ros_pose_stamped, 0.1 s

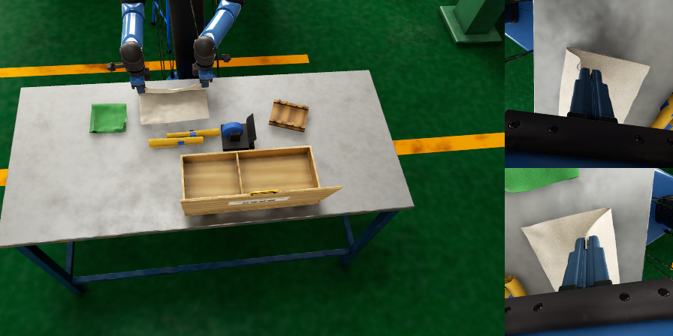R 417 -229 956, -9 0 -100, -100 1 9, 4. L 417 22 956, -9 0 -100, 100 0 -9, 2. Base. Camera 1534 -88 2312, -46 15 -88, 18 98 8
right_pose: {position: {x: 0.4165, y: -0.2288, z: 0.9565}, orientation: {x: 0.704, y: -0.708, z: -0.033, w: 0.033}}
right_gripper: {position: 0.0038}
left_pose: {position: {x: 0.4167, y: 0.0219, z: 0.9558}, orientation: {x: -0.708, y: -0.705, z: 0.033, w: 0.030}}
left_gripper: {position: 0.0019}
base: {forward: 0.0000, left: 0.0000, turn_left: 0.000}

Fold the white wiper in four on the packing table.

right_pose: {position: {x: 0.4343, y: -0.2284, z: 0.9471}, orientation: {x: 0.703, y: -0.707, z: -0.053, w: 0.049}}
right_gripper: {position: 0.0002}
left_pose: {position: {x: 0.4339, y: 0.0217, z: 0.9464}, orientation: {x: -0.706, y: -0.704, z: 0.053, w: 0.050}}
left_gripper: {position: 0.0000}
base: {forward: 0.0000, left: 0.0001, turn_left: 0.000}
